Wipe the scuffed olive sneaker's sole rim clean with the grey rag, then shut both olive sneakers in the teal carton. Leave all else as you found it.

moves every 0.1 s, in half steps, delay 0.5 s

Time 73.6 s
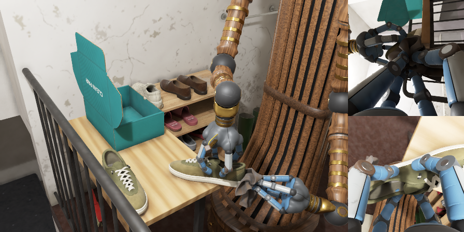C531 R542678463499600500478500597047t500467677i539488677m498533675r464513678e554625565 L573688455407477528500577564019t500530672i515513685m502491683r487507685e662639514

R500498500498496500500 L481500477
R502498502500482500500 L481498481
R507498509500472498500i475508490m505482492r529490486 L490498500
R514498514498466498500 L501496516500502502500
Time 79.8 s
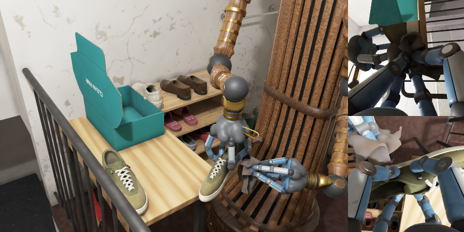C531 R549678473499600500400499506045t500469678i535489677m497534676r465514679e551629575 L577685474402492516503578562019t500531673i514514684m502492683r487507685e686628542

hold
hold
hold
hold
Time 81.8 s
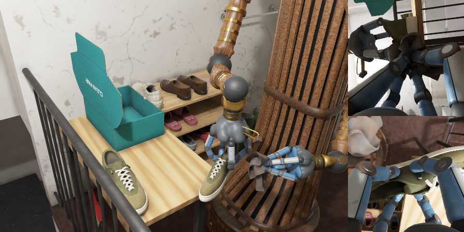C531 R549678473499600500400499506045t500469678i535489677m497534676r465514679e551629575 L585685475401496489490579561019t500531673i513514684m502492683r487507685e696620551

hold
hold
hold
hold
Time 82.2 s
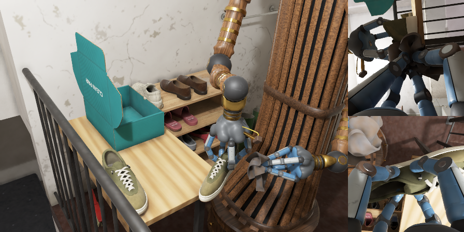C531 R549678473499600500400499506045t500469678i535489677m497534676r465514679e551629575 L585685474401496489490579561019t500531673i513514684m502492683r487507685e696620551

L490498515498510500500
L480498523498522500500
L485498516500516500500
L495500507
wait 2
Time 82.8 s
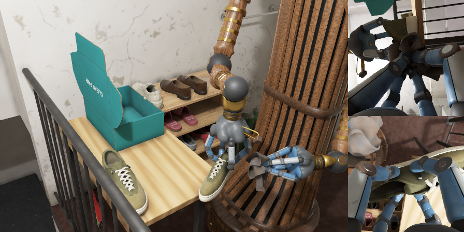C531 R549678473499600500400499506045t500469678i535489677m497534676r465514679e551629575 L585685475401496490491579561019t500531673i513514684m502492683r487507685e696620551

hold
L502498502
hold
hold
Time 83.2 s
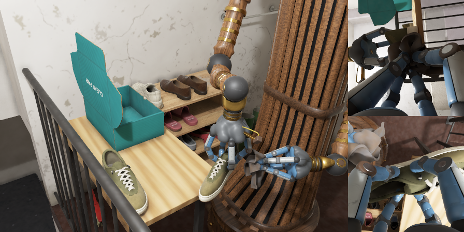C531 R549678473499600500400499506045t500469678i535489677m497534676r465514679e551629575 L582685478400496499496579562019t500531673i513514684m502492683r487507685e697622546

L500498502498502500500
Ri477510490m503478490r531487485
hold
hold
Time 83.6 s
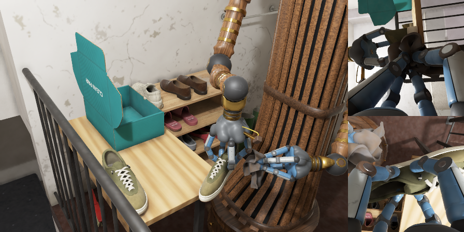C531 R549678473499600500400499506045t500469678i535489677m497534676r465514679e551629575 L583685478400496499496579562019t500531673i513514684m502492683r487507685e697621546

hold
hold
hold
hold
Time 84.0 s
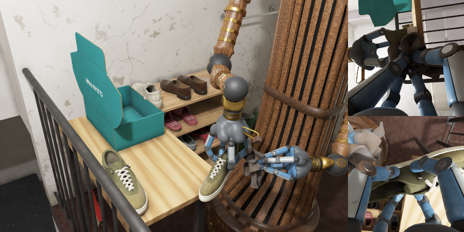C531 R549678473499600500400499506045t500469678i535489677m497534676r465514679e551629575 L582685478400496500497579561019t500531673i513514684m502492683r487507685e697622545

hold
R482498511500486498500 L508488475502510490500
R462498520500472498500 L513478447501522480500
R454498523500466500500 L512472435500528476500e546498404
R454498523500466500500 L510470437502528476500e541498399
R454500523500466500500 L506468440502528476500e528498399
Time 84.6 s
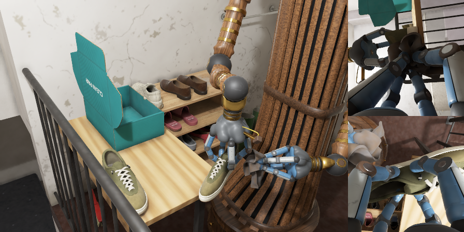C531 R549678473499600500400499506045t500469678i535489677m497534676r465514679e551629575 L582685478400496500497579561019t500531673i513514684m502492683r487507685e697622545

R454498523500466500500 L499466441500526476500e518500400
R452498523500466500500e473496514 L492464446496522473500
R452498521502466498500 L486460449493518470500
R450498520502468500500 L477456452489514470500
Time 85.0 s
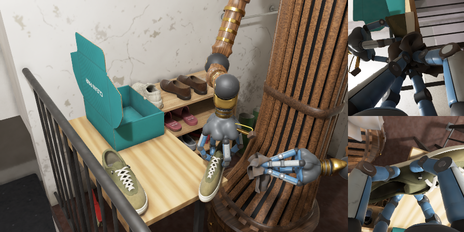C531 R540678477499600500402499482045t500469678i535488677m498534676r465514679e549630579 L585680466403513519522576561019t500532673i514514684m503493682r487508685e706621527

R452498519500468500500 L471456455487514469500
R452498519500466500500 L469454456487514469500t500487493e483496406
R453498517502466500500 L464452458487514469500e454514422
R453498515502468500500 L464454458487514469500e427530436
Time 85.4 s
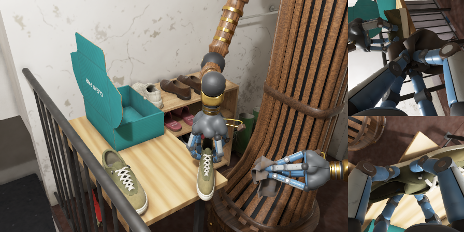C531 R532678481500600499409500459045t500469678i535488677m498534676r465514679e546630582 L584674455411529534544571555018t500532674i514515684m503494682r487508685e709621511

R455498515500470500500i476512490 L468458462489512470500e416532442
R455498515500468500500 L479472478493508481500e441520462
R453498513502468500500 Le474508486
R453498513502468500500
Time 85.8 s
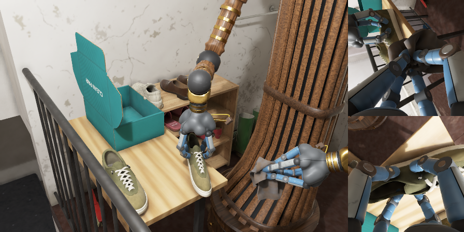C531 R520678485500600500425500434045t500469678i535488677m498534676r465514679e539628586 L577665443426555540568561541018t500533674i514516684m502495682r487509685e705620487

R458498511500468500500
R472498508500480500500 L502498502
R489498504
hold
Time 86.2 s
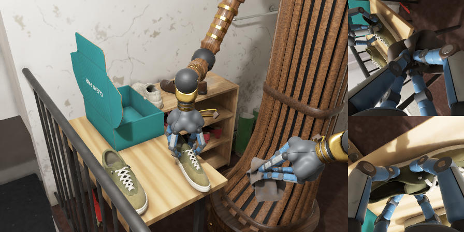C531 R511678487500600500441500419045t500469678i535488677m498534676r465514679e536627587 L573659437438567541578553533018t500533674i514516684m502496681r487510685e693624480

R500498502502500502500
hold
hold
hold
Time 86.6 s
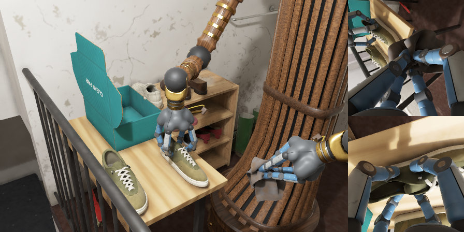C531 R503678489501600500457500410045t500469678i535488677m498534676r465514679e530625588 L573659438437566540578553533018t500533674i514516684m502496681r487510685e693625480

hold
R502498502 L501498504
hold
L501498504500502498500
Ri476513489m501479490r531486485
hold
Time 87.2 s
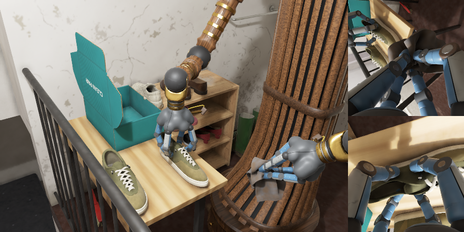C531 R503678489500600500457500410045t500469678i535488677m498534676r465514679e530624588 L573659438437566541578553533018t500533674i514516684m502496681r487510685e693625480

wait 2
Ri477510489m502480491r531488485
R500498502500500500500t500508496i489504496m501490496r515495494
Rt500499500i500500501m500499500r500500501
Ri501500500m500501500r499500500
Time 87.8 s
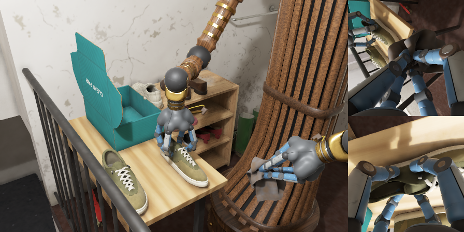C531 R503678489500600500457500410045t500469678i535488677m498534676r465514679e530625588 L573659438438567541578553533017t500533674i514516684m502496681r487510685e693625480

Rt500499500i502501500m500501500r499499500
Rt500499499i502502499m501502499r499499499
Rt500498499i503503500m501503500r498498499
Rt500490499i510508501m502511501r490492499
Rt500482500i519510502m503520502r483490499
Rt500474500i526511501m504528502r476489499
Rt500477500i532510500m502523501r473485498
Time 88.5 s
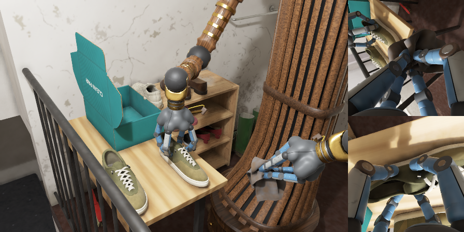C531 R503678489500600500457500410052t500465678i537485677m497537677r462516679e530624588 L573659438438567541578553533017t500533674i514516684m502496681r487510685e693625480

Rt500484501i532511498m501517501r478489499
Rt500494501i521510498m500507500r491495501
Ri503504500m500501500r500501501
Ri492499502r504502502
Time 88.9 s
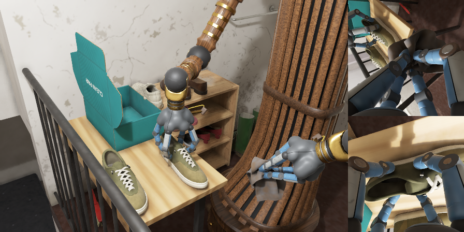C531 R503678489500600500457500410087t500447678i553492678m499554678r447508678e530624588 L573659438438567541578553533017t500533674i514516684m502496681r487510685e693625480

Ri489497502
Ri489498502
Ri490499501r503500500
R499500504i491500501
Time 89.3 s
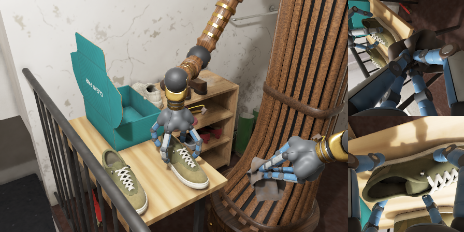C531 R503678489500600500457500410117t500433679i581503677m500569679r429499678e530624588 L573659438438567541578553533017t500533674i514516684m502496681r487510685e693625480

Ri491500500
Rr504500500
Ri491501500
Ri491501499
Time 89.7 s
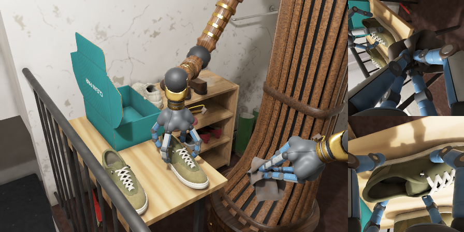C531 R504678489500600500457500410116t500433679i574500679m500568679r431500679e530624588 L573659438438567541578553533017t500533674i514516684m502496681r487510684e693625480

Rr504500499
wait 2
Ri492502499
Rr504500500
hold
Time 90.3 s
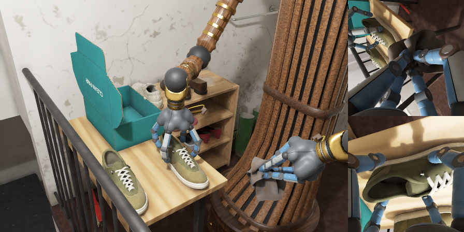C531 R503678489500600500457500410116t500433679i570499679m500568679r432500679e530624588 L573659438438567541578553533017t500533674i514516684m502496681r487510684e693625480

hold
hold
R502486502r505500500
R502466502i494502500
R500454500
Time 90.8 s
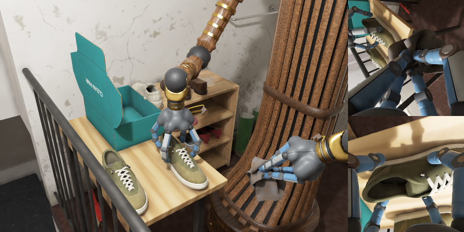C531 R503678489500600500457500410116t500433679i569500679m500568679r432500679e530624588 L573659438438567541578553533017t500533674i514516684m502496681r487510684e693625480

R502452498i501501500r502500500
R502460498497504495500i504499500r498500500
R503470496493510493500r497500500
R503480496490518488500
R502486498488522484500r498500500
